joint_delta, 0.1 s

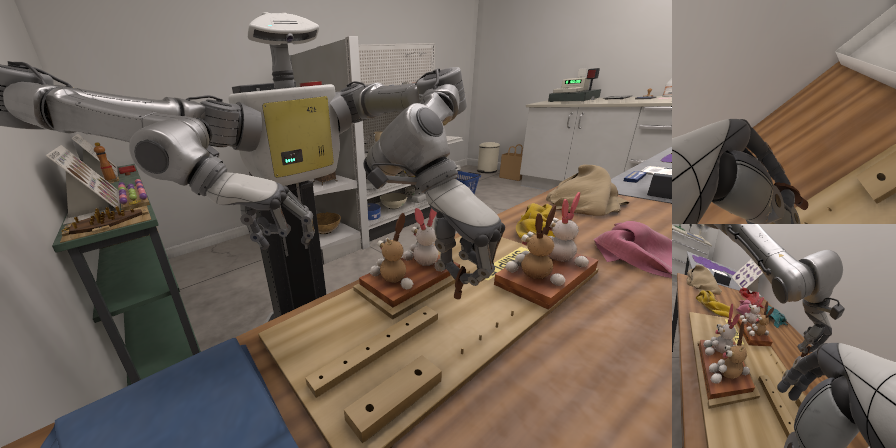R joints 82 96 -88 132 103 -25 5, 535 -268 205, 0 26 -97, 70 69 18, 67, tips 12 9 134, 26 92 135, 7 92 135, -11 44 71. L joints 94 19 -89 73 61 -71 85, 770 -83 155, -2 4 -100, -100 -6 2, 0, tips 18 -42 122, 19 -58 124, 7 -48 71, -11 -45 62. Torso joints 676. Base. Camera 1024 -452 441, -79 47 -39, 55 83 -9

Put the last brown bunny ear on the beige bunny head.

R501501501500502498500501t500500500i500501500m501500500r500500499 L540521503566520442519501t500495498i501505498m500499499r499500500 T499 B500500500
